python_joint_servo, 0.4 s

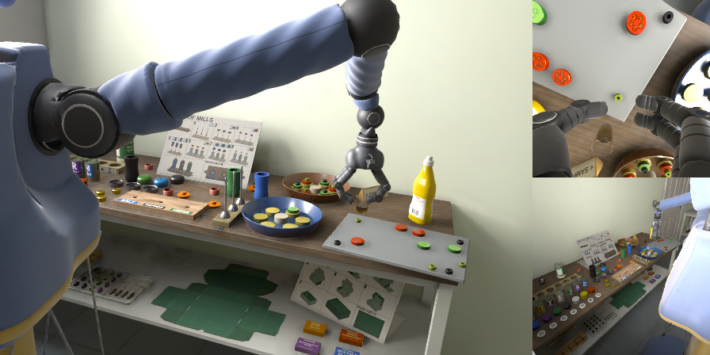R joints -2 114 -20 97 -65 21 3, 515 -834 83, 0 1 -100, -8 100 1, 40, tips 0 -32 159, 15 30 160, -15 31 160. Torso joints 549. Base. Camera -793 -679 577, 94 10 -32, 12 -99 5
arm.servo_j([-0.036, 1.986, -0.345, 1.697, -1.136, 0.370, 0.056])
arm.gripper.move(0.040)
arm.move_thumb(0.000, -0.032, 0.159)
arm.move_index(0.015, 0.030, 0.160)
arm.move_middle(-0.015, 0.031, 0.160)
torso.move(0.549)
base.move(0.000, 0.000, 0.000)

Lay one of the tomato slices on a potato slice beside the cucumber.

arm.servo_j([-0.097, 1.988, -0.402, 1.491, -1.087, 0.447, -0.244])
base.move(0.000, 0.000, -0.001)
